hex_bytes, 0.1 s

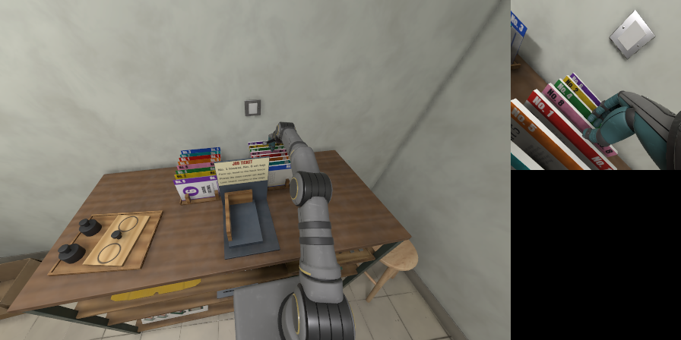R 84 506 727, -2 99 13, -17 -13 98, 13, tips 13 27 105, 18 52 105, 3 52 106. Base. Camera 695, 0 67 74, 100 0 0

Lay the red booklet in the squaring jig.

7FC7F982E800800800D90800800800800800800800800800800800800
